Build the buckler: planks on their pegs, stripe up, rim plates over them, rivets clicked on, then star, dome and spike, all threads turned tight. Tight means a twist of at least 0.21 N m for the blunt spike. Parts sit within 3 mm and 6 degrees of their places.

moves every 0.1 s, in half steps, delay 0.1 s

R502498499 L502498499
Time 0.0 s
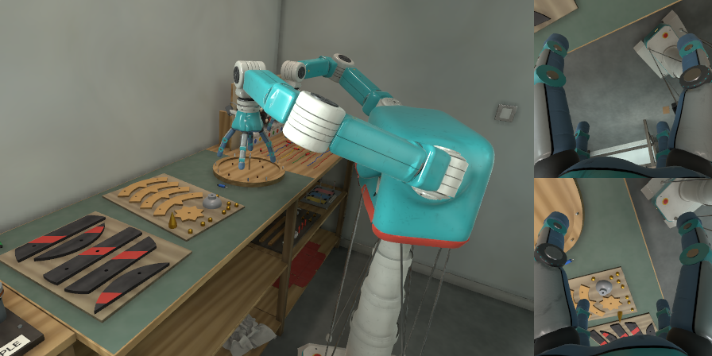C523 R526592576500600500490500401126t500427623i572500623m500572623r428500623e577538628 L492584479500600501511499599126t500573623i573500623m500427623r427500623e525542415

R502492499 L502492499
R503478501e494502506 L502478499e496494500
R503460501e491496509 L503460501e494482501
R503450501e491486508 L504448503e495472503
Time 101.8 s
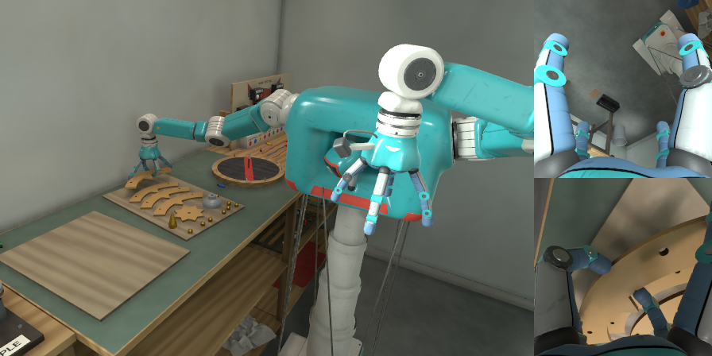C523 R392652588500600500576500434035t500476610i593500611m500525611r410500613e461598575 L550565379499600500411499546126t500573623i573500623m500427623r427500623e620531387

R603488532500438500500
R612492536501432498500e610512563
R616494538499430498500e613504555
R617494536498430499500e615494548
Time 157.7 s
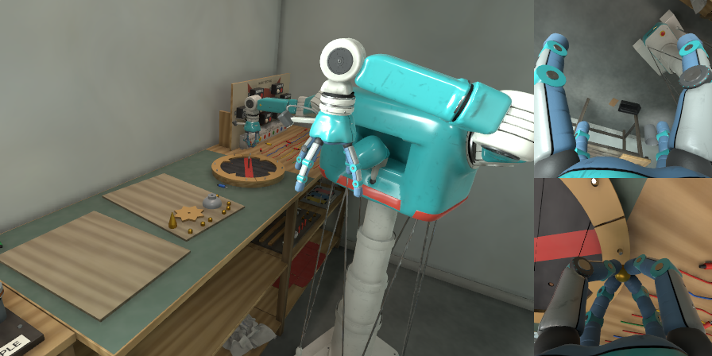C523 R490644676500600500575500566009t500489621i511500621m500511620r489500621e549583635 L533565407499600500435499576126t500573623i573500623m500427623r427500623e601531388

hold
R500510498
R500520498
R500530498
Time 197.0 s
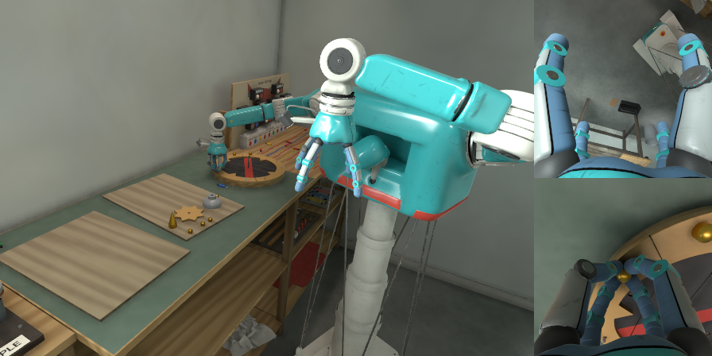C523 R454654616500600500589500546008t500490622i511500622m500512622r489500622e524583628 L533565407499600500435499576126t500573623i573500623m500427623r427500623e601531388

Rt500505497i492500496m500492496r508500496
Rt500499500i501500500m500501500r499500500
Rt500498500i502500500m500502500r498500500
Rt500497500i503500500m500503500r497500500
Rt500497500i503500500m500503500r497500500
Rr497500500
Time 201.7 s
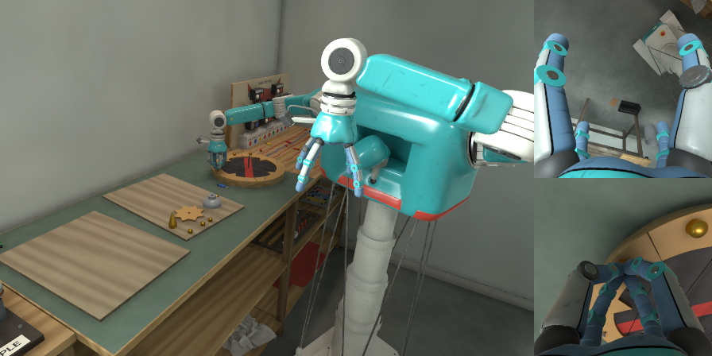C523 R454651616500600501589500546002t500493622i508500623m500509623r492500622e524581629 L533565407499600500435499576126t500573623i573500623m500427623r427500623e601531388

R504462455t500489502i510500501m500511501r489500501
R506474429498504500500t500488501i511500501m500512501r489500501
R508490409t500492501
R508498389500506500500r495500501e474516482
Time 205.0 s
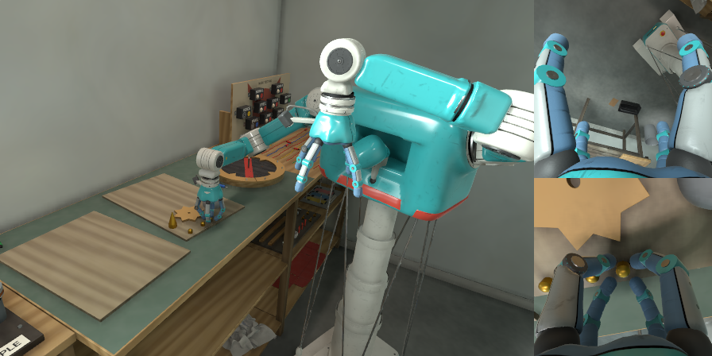C523 R461659517500600500600500495026t500481623i519500623m500520623r481500623e495609582 L533565407499600500435499576126t500573623i573500623m500427623r427500623e601531388

hold
R500502502t500508500i495500500m500492500r508500500
Rt500510500m500490500r509500500
R502504502t500505500m500495500r505500500
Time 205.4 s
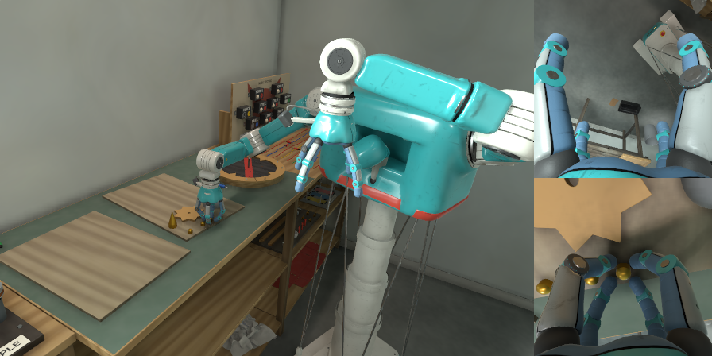C523 R462659517500600500600500496020t500484623i518500623m500517623r483500623e495609582 L533565407499600500435499576126t500573623i573500623m500427623r427500623e601531388

R500504502t500504500i495500500m500495500r505500500
Rt500499500i495500500m500501500
R500502502t500501500i497500500m500499500r501500500
R500492502t500509495i488500493m500487493r512500493
R500476504t500516490i479500486m500477485r522500485
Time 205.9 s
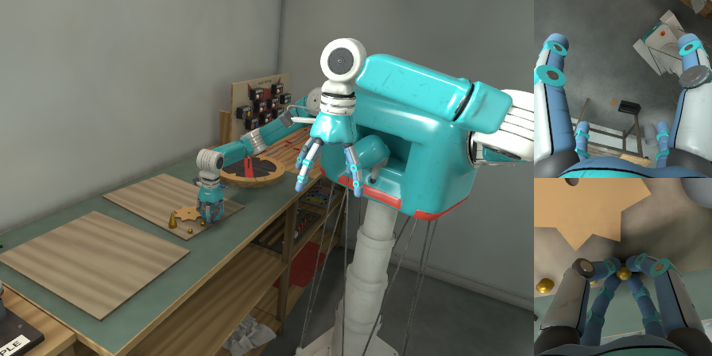C523 R462659517500600500600500496014t500487624i514500624m500514624r487500624e495609582 L533565407499600500435499576126t500573623i573500623m500427623r427500623e601531388

R505452514500498502500t500519488i475500482m500473482r526500482
R512436527500492502500t500519488i474500482m500473481r526500481
R520446550500486500500t500519488i474500481m500472480r527500480e497456560
R526466572500480498500t500519487i473500480m500471479e509452580
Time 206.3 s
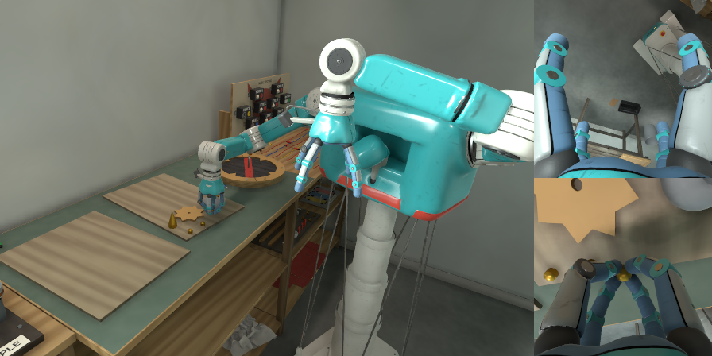C523 R463651520499600500600501498009t500490622i512500622m500512622r490500622e494605585 L533565407499600500435499576126t500573623i573500623m500427623r427500623e601531388

R532480594500474498500r527500479
R539484607500468500500
R542486615500466500500
R542488617500466500500e569432600
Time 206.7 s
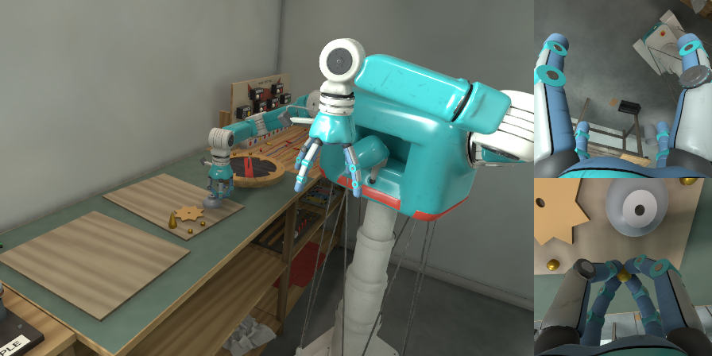C523 R469646539499600500599501517008t500490622i512500622m500512622r490500622e500594605 L533565407500600500435499576126t500573623i573500623m500427623r427500623e601531388

R542488617500466498500e582444589
R542488617500466498500e591448580
R543490619502466500500e599450572
R542490617502466500500e604460559
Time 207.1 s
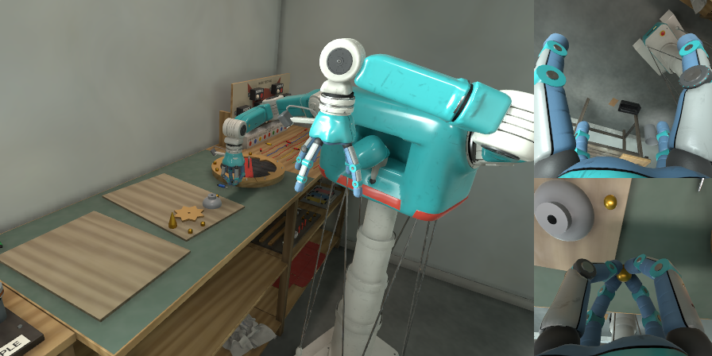C523 R478643564500600499591501541008t500490622i512500622m500512622r490500622e517581625 L533565407500600500435499576126t500573623i573500623m500427623r427500623e601531388

R540490611502468500500
R535490599502470500500e599490533
R527494580502476500500e582508519
R519500559500484498500e561524507
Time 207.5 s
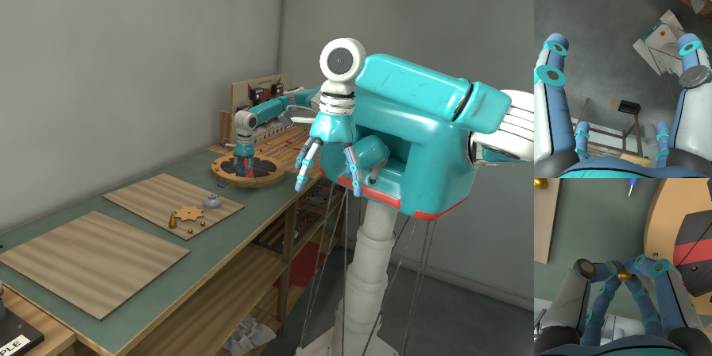C523 R486641587499600500579501561008t500490622i512500622m500512622r490500622e539575636 L533565407500600500435499576126t500573623i573500623m500427623r427500623e601531388

R511510533500490500500e538530499
R505520516e520530494
R502516504e506518495
hold
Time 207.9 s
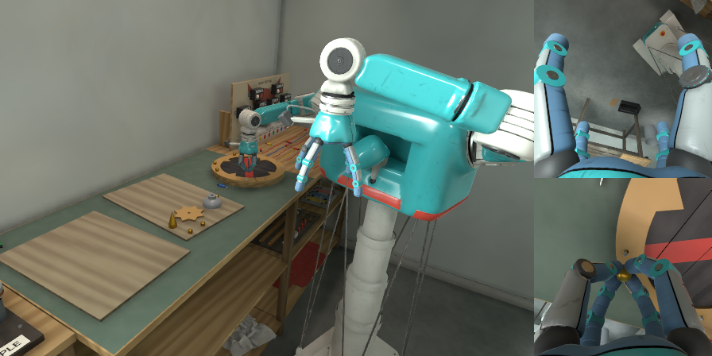C523 R489644596499600499574501567008t500490622i512500622m500512622r490500622e548580636 L533565407499600500435499576126t500573623i573500623m500427623r427500623e601531388

hold
hold
R502506500502500498500
R500516502
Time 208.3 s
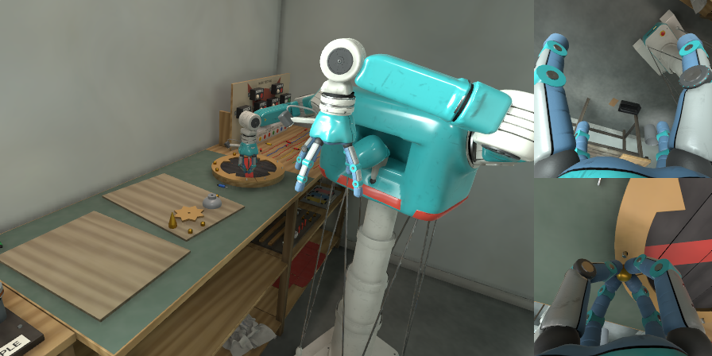C523 R489645596499600500574501567008t500490622i512500622m500512622r490500622e548581636 L533565407499600500435499576126t500573623i573500623m500427623r427500623e601531388

R500524502
R500528500
R500524500
R500518502
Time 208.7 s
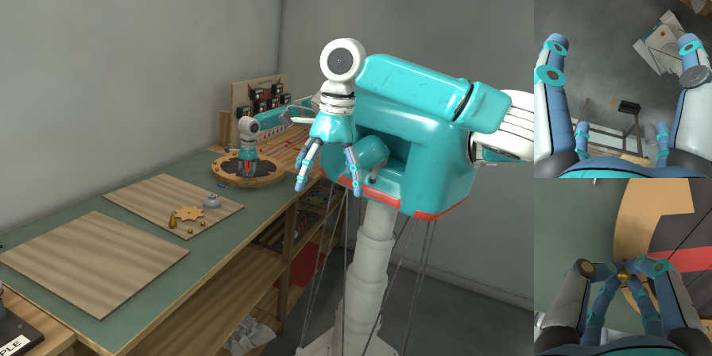C523 R489651596500600500574499567008t500490622i512500622m500512622r490500622e548583635 L533565407499600500435499576126t500573623i573500623m500427623r427500623e601531388

R500514502
R500510500
R502506500m499471478r527501480
hold
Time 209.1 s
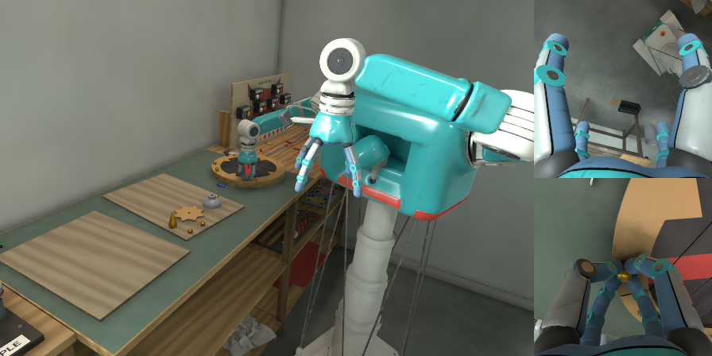C523 R488654596500600500574500567008t500490622i512500622m500512622r490500622e547584635 L533565407499600500435499576126t500573623i573500623m500427623r427500623e601531388

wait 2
Rt500510495i485501492m500484491r515501492
Rt500499500i499500500m500499500r501500500
Rt500498500i501500500m500501500r499500500
Rt500497500i502500500m500502500r498500500
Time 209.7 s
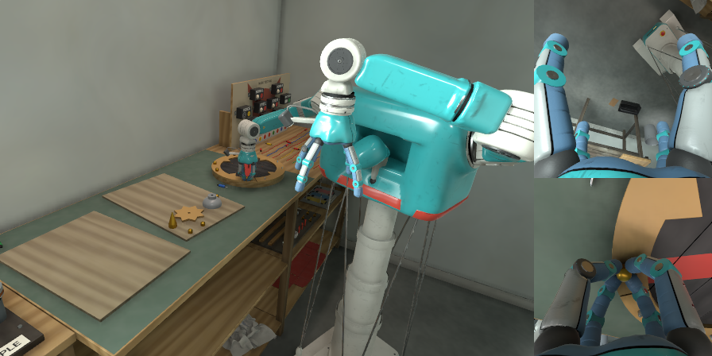C523 R488653596500600500574500567011t500488622i513500623m500513623r489500623e547584635 L533565407499600500435499576126t500573623i573500623m500427623r427500623e601531388

Rt500497499i503500499m500503499r497500499
Rm500503500r497500500
Rt500498500i503500500m500503500r497500500
Rt500498500
R500496502i501500500
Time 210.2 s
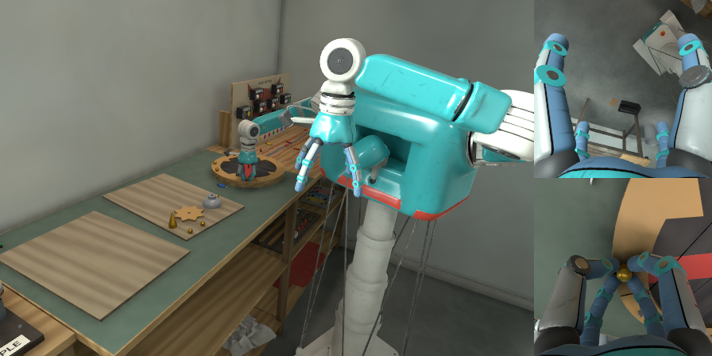C523 R489654596500600500574500567016t500485622i516500622m500515622r486500622e547585635 L533565407499600500435499576126t500573623i573500623m500427623r427500623e601531388

R500492502m500502500r498500500
R500488502t500499501m500501501
R502484502t500499501i501500501r498500501
Rt500498501m500501501r498500501
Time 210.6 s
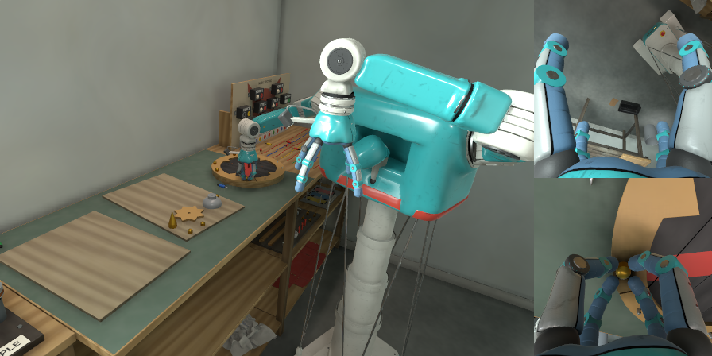C523 R489652596500600500574499567020t500484622i517500622m500517622r484500622e548584635 L533565407499600500435499576126t500573623i573500623m500427623r427500623e601531388

R500494500r498500501
hold
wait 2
Rt500504500i496500500m500495500r504500500
hold
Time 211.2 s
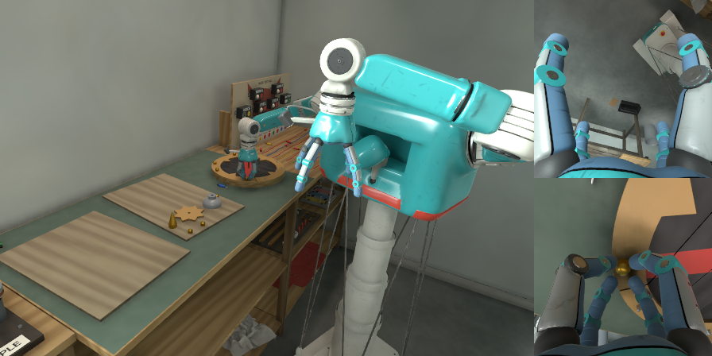C523 R489651596500600500574500567022t500482623i518500623m500518623r482500623e548583635 L533565407499600500435499576126t500573623i573500623m500427623r427500623e601531388

Ri496500500m500495500r504500500
Rt500504500i495500500m500495500r505500500
Rt500504500i495500500m500495500
Rt500504500i495500500m500495500r505500500
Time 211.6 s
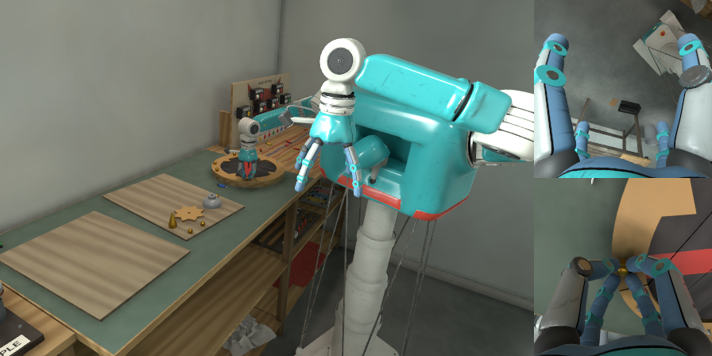C523 R489651596500600500574500567012t500487623i513500623m500512623r487500623e548583635 L533565407499600500435499576126t500573623i573500623m500427623r427500623e601531388

Rt500499500i500500499m500499500r505500500
Rt500504498i493500496m500492496r507500497
Rt500506497i490500495m500490494r508500495
hold
R500500502i492500497m500492496
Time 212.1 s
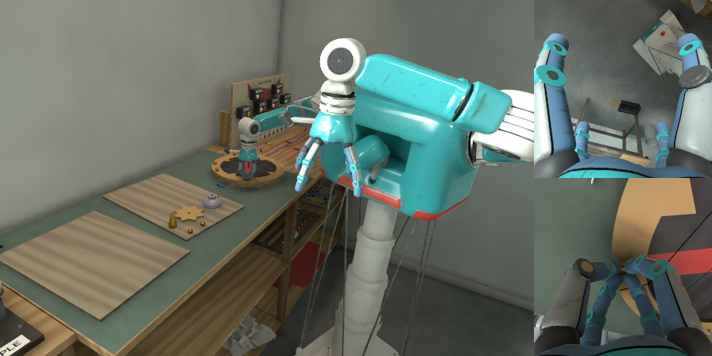C523 R489651596500600500574500567006t500490622i510500622m500509622r491500622e548583635 L533565407499600500435499576126t500573623i573500623m500427623r427500623e601531388

R500506502m500494497r505500497
R500512500
R500516500
R500520502
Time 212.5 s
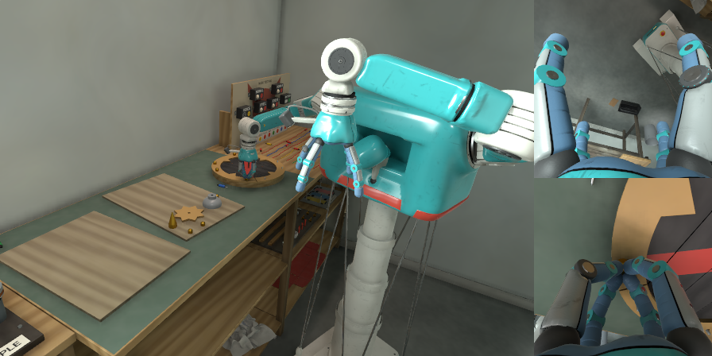C523 R489651596500600501574500567004t500491622i510500622m500508622r491500622e548583635 L533565407499600500435499576126t500573623i573500623m500427623r427500623e601531388

R500524500m500493497
R500528500i493500496
R500532500
R496502502500500500500
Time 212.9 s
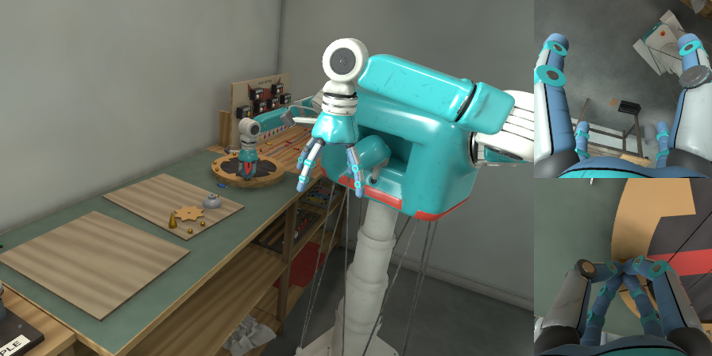C523 R489652596499600501574500567004t500491622i510500622m500508622r491500621e547584635 L534565407499600500435499576126t500573623i573500623m500427623r427500623e601531388

R498500502498500498500
hold
R500504500
hold
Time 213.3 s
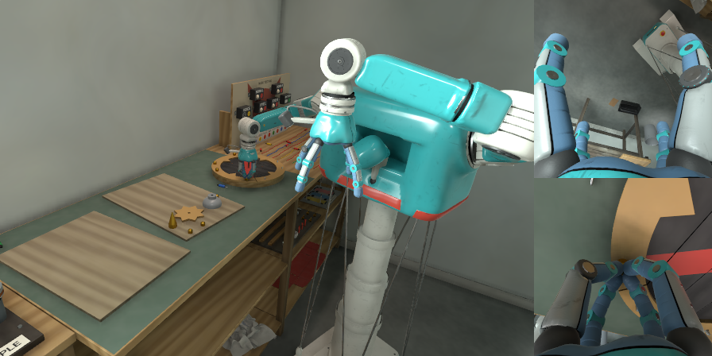C523 R489651597500600500574500568003t500491622i509500622m500508622r491500622e548583635 L533565407499600500435499576126t500573623i573500623m500427623r427500623e601531388

hold
R502490498
R499478494t500500499i497500499m500497498r503500499
R492466479t500493501i505500501m500506500r495500501
R485464461t500489502i511500502m500512502r489500502
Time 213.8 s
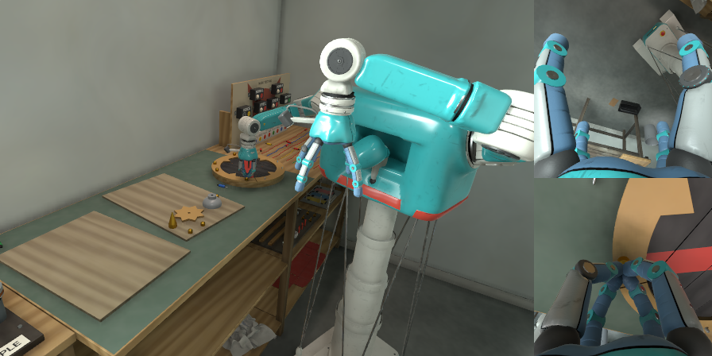C523 R488649596500600500574500567001t500492621i508500621m500507622r492500621e547582635 L533565407499600500435499576126t500573623i573500623m500427623r427500623e601531388

R476476438t500490502i511500502m500512502r489500502
R469490420
R459496403
R454498392m500502500r498500500
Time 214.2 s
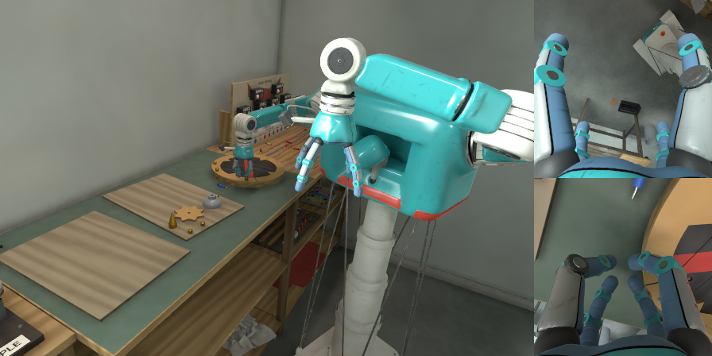C523 R484644583500600500574500568023t500481623i518500623m500518623r482500623e536583633 L533565407499600500435499576126t500573623i573500623m500427623r427500623e601531388

R452498384e392534435
R452498384500502500500e401542424
R452498382e406544412
R452498382e415544403
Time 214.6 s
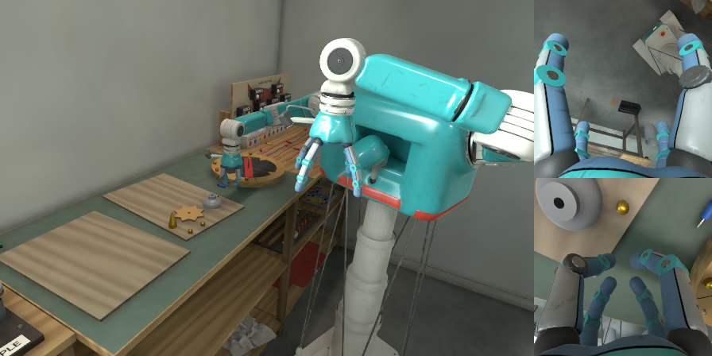C523 R473645559501600501574499567026t500480623i520500623m500520623r480500623e513590619 L533565407499600500435499576126t500573623i573500623m500427623r427500623e601531388

R454498382e427544396
R452496382
R452496382
R452496382
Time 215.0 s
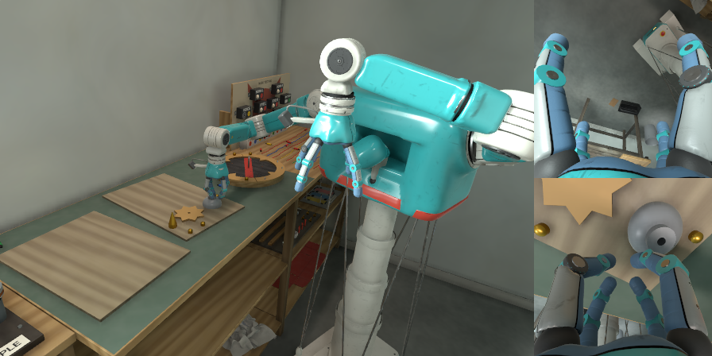C523 R463645533501600501574499567026t500480623i520500623m500520623r480500623e496599597 L533565407499600500435499576126t500573623i573500623m500427623r427500623e601531388

R454498386
R456498389
R464496407
R472496430498502502500e487500425
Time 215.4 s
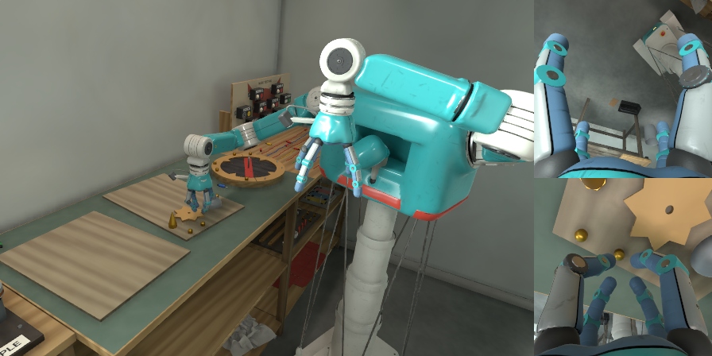C523 R453645508501600501574498568026t500480623i520500623m500520623r480500623e486601572 L533565407499600500435499576126t500573623i573500623m500427623r427500623e601531388

R482506457
R492512479
R497508494
hold
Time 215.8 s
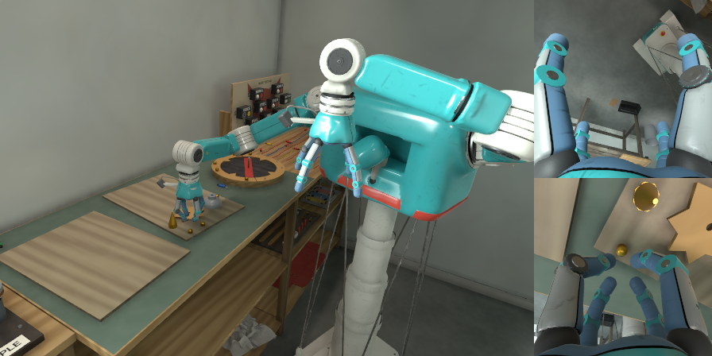C523 R448647497501600501574499567026t500480623i520500623m500520623r480500623e484601560 L533565407499600500435499576126t500573623i573500623m500427623r427500623e601531388

R502498502
hold
hold
R502510502
R502526502
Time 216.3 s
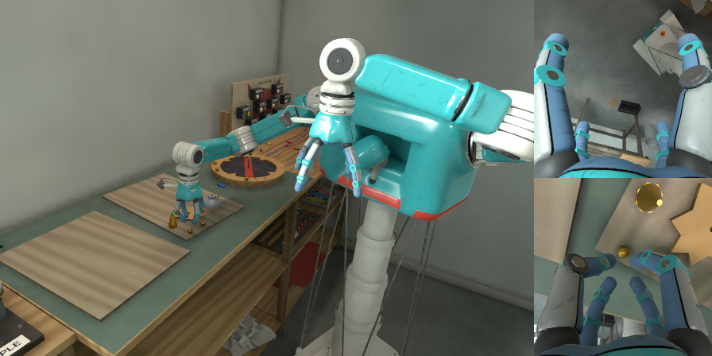C523 R448647497500600500574499567026t500480623i520500623m500520623r480500623e484601560 L533565407499600500435499576126t500573623i573500623m500427623r427500623e601531388

R502538502498500500500
R502542502
R502538502
R502530502
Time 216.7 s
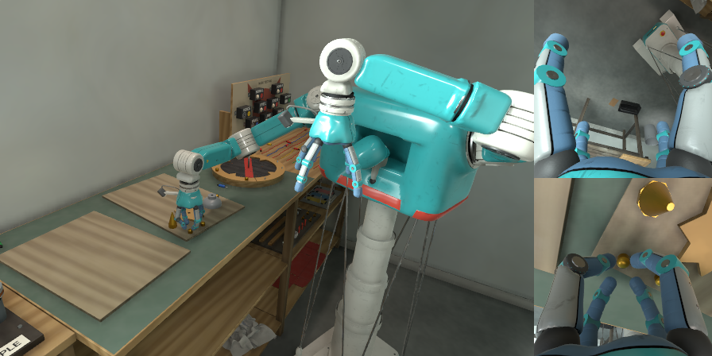C523 R449655497500600500574500567026t500480623i520500623m500520623r480500623e486603560 L533565407499600500435499576126t500573623i573500623m500427623r427500623e601531388

R502516502
hold
hold
hold
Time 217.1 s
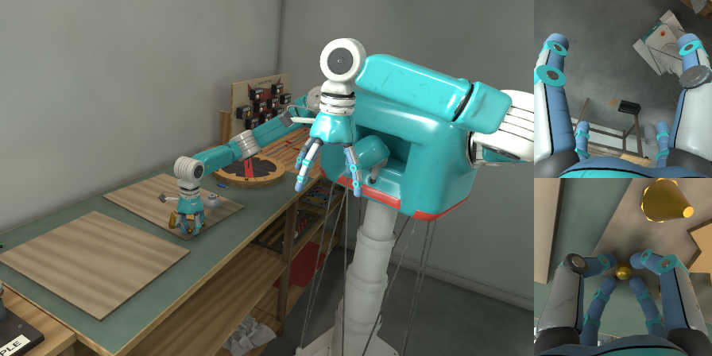C523 R449659497500600499574500567026t500480623i520500623m500520623r480500623e487605559 L533565407499600500435499576126t500573623i573500623m500427623r427500623e601531388

Rt500505500i495500500m500492500r508500500
R502502502m500490500r510500500
Rt500505500i495500500m500495500r505500500
Rt500505500i494500500m500494500r506500500
Rt500505500i494500500
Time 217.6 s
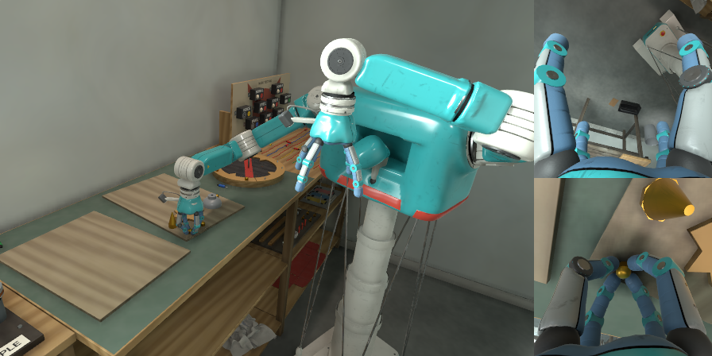C523 R449659497500600499574500567014t500485623i515500623m500513623r487500623e487605559 L533565407499600500435499576126t500573623i573500623m500427623r427500623e601531388

R500500502t500501499i498500499m500498499r502500499
R500490502t500509494i487500492m500486492r513500492
R502474504500498500500t500512493i483500489m500482489r517500489
R509448515t500514492i480500488m500480488r519500488
